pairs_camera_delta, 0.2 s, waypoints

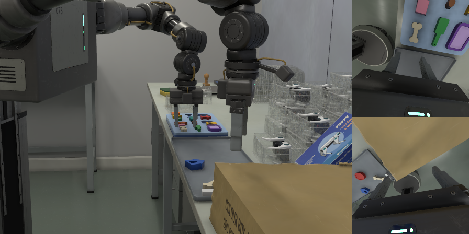R 126 39 958, -2 98 22, -22 21 -95, 110. L 33 22 1656, -2 97 22, 100 0 9, 51. Camera 452, 2 -98 -22

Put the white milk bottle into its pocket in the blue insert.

R: position x=+0 y=+0 z=+0 rotation rx=+0.0 ry=+0.1 rz=+0.0 | L: position x=+7 y=+15 z=-71 rotation rx=+0.0 ry=+0.5 rz=+0.1
